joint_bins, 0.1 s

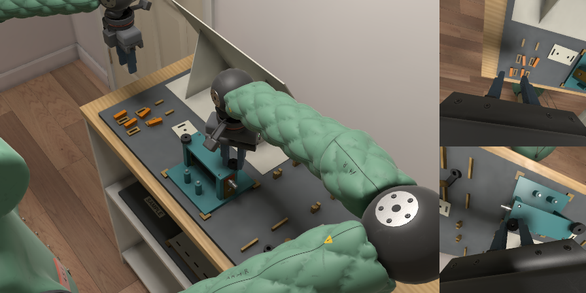R joints 123 26 -111 120 -67 71 49, 589 26 126, 1 0 -100, -59 81 -1, 23. L joints 103 80 -82 128 104 -104 53, 541 420 171, 0 -1 -100, 5 -100 1, 34. Torso joints 491. Camera 109 -620 1033, 39 56 -73, 82 -57 -1

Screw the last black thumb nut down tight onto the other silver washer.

132 126 124 128 130 125 150 0 128 128 128 128 128 128 128 80 128
